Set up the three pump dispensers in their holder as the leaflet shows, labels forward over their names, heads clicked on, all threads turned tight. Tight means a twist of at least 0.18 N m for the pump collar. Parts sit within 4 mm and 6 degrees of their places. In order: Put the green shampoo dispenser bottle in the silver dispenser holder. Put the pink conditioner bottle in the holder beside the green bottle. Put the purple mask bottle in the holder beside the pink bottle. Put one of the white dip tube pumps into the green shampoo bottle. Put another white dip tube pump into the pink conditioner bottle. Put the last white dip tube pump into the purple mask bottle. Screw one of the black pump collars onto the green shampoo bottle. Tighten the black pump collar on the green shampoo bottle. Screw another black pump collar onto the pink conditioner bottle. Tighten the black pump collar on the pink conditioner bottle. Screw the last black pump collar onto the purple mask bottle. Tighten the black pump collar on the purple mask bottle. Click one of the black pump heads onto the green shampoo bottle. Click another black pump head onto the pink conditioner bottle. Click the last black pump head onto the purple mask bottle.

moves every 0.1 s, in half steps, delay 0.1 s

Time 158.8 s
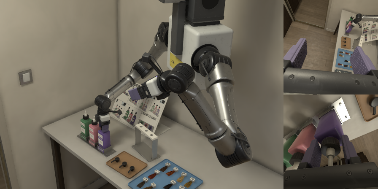C528 R446787686500600500557500418046e504705731 L500633514436551557565497576094e578675484

R500500500500402498500
R500500500500420500500
R500500500500442500500
R500500500500470500500
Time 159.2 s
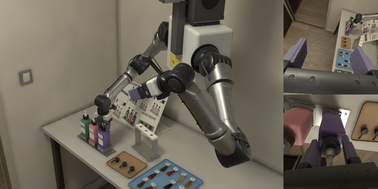C528 R446787686500600500592500461046e500701733 L500633514436551557565497576094e578675484

hold
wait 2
R500500500500500500487
hold
hold
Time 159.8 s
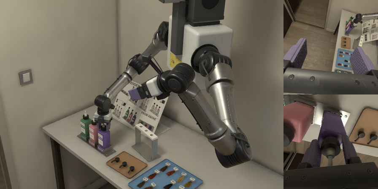C528 R446787686500600500595500469046e499701733 L500633514436551557565497576094e578675484

hold
hold
hold
R500500500500512500500
